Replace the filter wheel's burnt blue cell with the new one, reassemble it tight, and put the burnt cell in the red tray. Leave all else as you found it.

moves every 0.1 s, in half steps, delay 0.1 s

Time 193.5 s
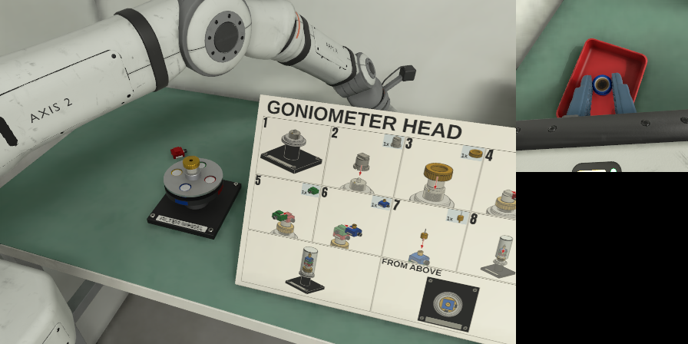C539 R583622433563576517527500404024e485537367

R500510500
R500510500
R500510500
R498508500
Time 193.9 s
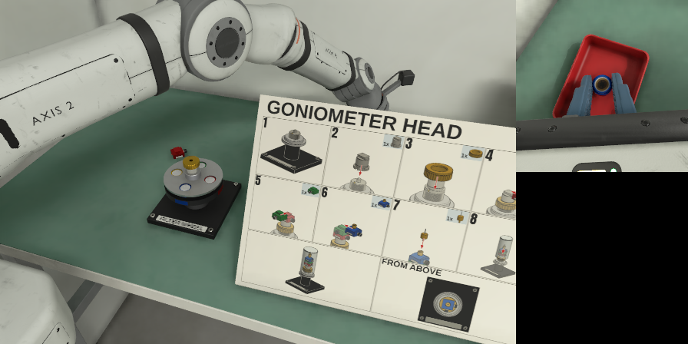C539 R583625433563576517527500404024e485539367

R498510500
R500510500
R500510500
R500508500
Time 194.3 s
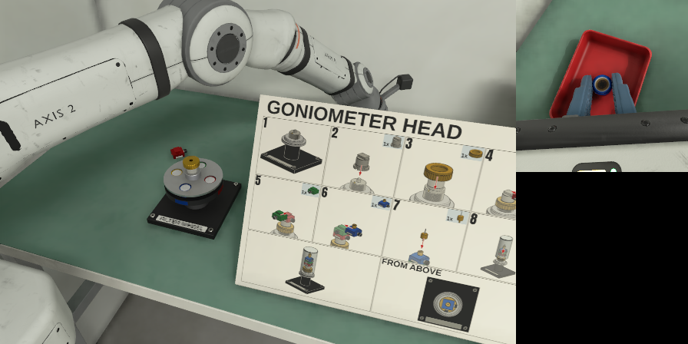C539 R583627433563576517527500404024e485540367

hold
R500500500
hold
hold
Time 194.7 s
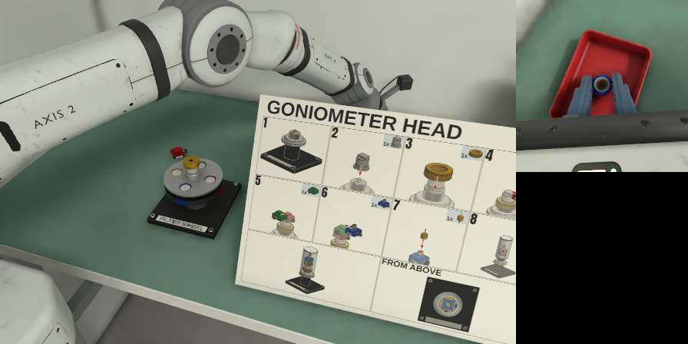C539 R583627433563576518527500404024e485541367

hold
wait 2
R500500498500502500515
R500500498500502500512
R500500500500500500500
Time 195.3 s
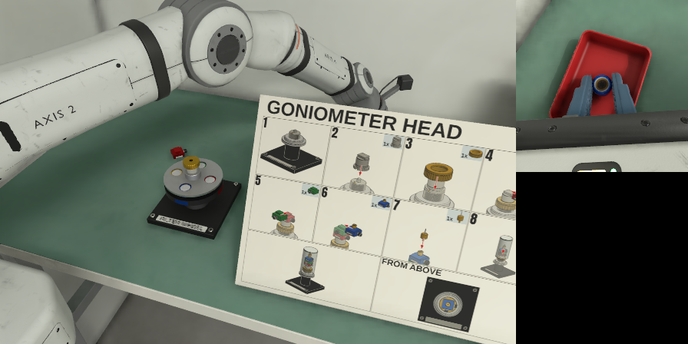C539 R583627433563576517526500403024e485541367

hold
hold
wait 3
R498484500
R498466500500500500534
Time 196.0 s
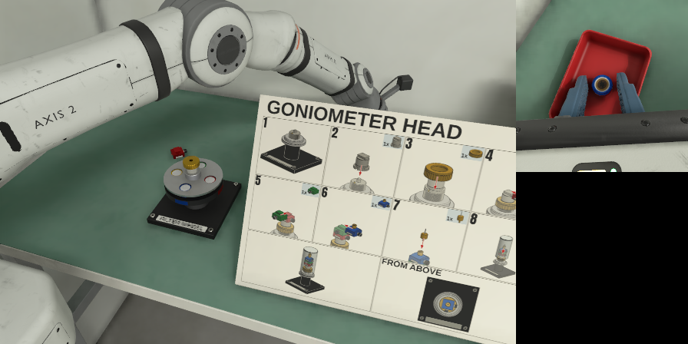C539 R583627433563576517526500404036e485541367

R500446500
R500436498
R498420498
R494406494
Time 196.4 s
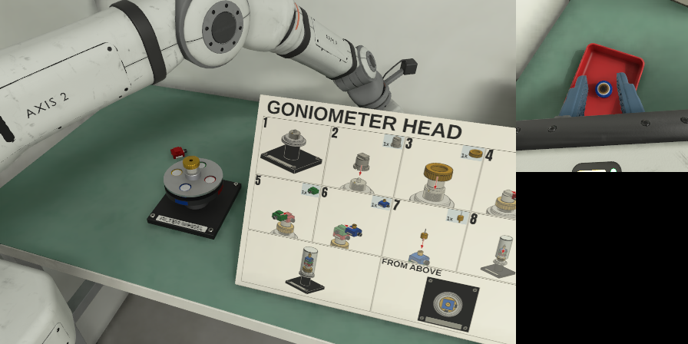C539 R583617433563576517526500404036e484533366

R481402487500500502500
R467408476498500504500
R452420463498500508500
R438436455497500510500
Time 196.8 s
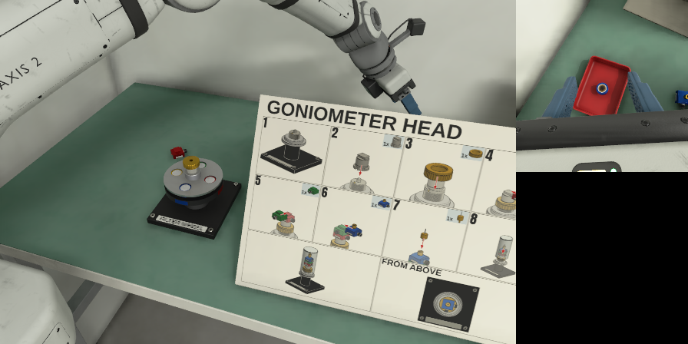C539 R578594429562577517527500404069e478509361

R433452448497500510500
R433466450498500508500
R448480461498500508500
R463488474
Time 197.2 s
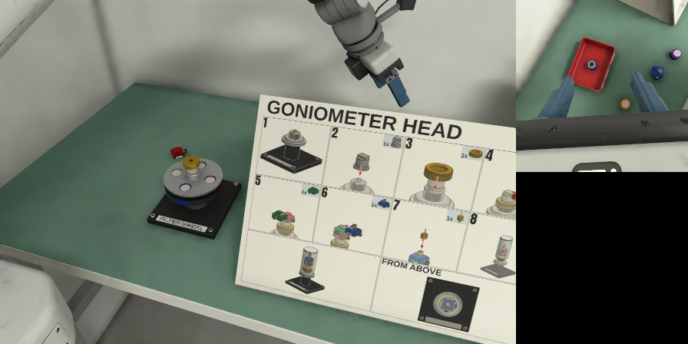C539 R565585420558580516527500404070e471495355

R483496487
R494500496
hold
hold
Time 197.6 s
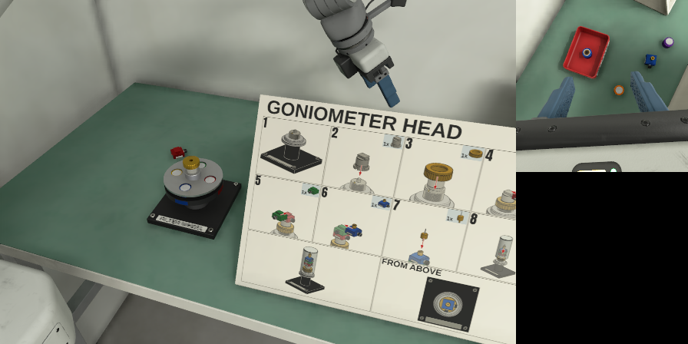C539 R561584416556582516527500404070e468490353

hold
hold
hold
hold
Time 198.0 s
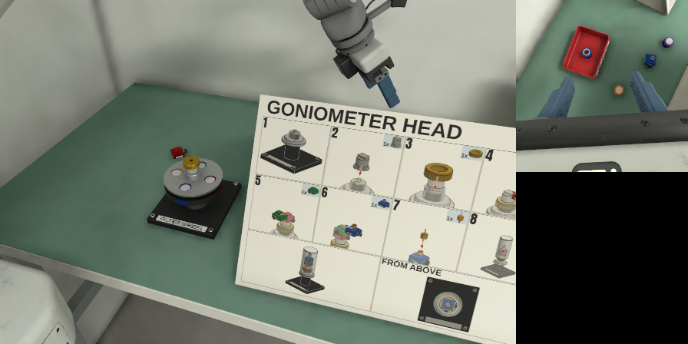C539 R561584416556582515527500404070e468490353

hold
hold
hold
hold
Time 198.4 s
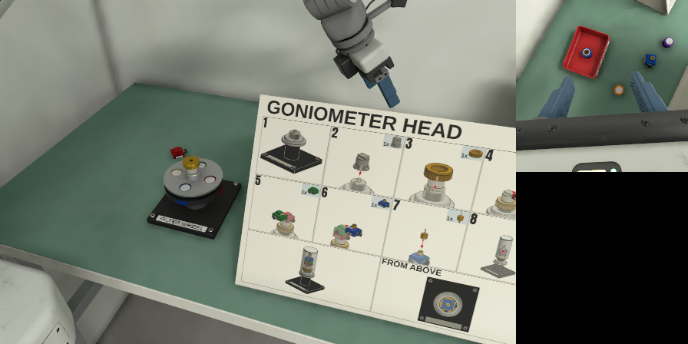C539 R561584416556582515527500404070e468490353

done
